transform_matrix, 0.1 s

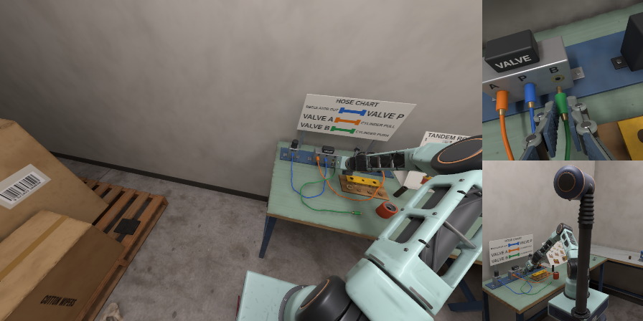R 730 -205 65, 68 1 -74, 1 -100 0, 14. Base. Head 14 45. Camera -1 155 716, 69 17 -70, 25 -97 0
matrix: 0.735 0.007 0.678 0.730 0.003 -1.000 0.007 -0.205 0.678 -0.003 -0.735 0.065; gripper: 0.014
base: 0.000 0.000 0.000
head: 0.248 0.780

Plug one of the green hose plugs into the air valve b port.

matrix: 0.736 0.008 0.677 0.734 0.004 -1.000 0.007 -0.206 0.677 -0.003 -0.736 0.066; gripper: 0.000
head: 0.246 0.781
